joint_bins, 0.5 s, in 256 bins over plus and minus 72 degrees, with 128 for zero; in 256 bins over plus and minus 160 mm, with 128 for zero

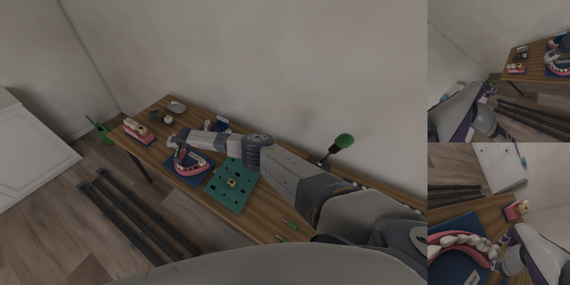R joints 62 -1 -91 45 51 -32 -8, 678 77 76, 33 -21 -92, 46 89 -4, 16, tips 15 25 124, 15 67 125, 6 45 63, -11 43 56, -22 42 50. L joints -26 76 69 123 87 -97 20, 372 457 498, 0 0 -100, -100 0 0, 96, tips 15 12 123, 21 -106 124, 4 -106 125, -13 -107 122, -28 -104 102. Torso joints 797. Base. Head -11 50. Camera 126 -15 744, 64 -12 -76, -19 -98 0

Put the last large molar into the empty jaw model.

127 127 128 125 129 130 126 0 128 128 128 128 128 128 128 128 128 128 128 128 128 128 128 128 128 128 128 128 128 128 255 128 128 128 128 128 128 128 128 128 128 128 128 128 128 128 128 128 128 128 128 128
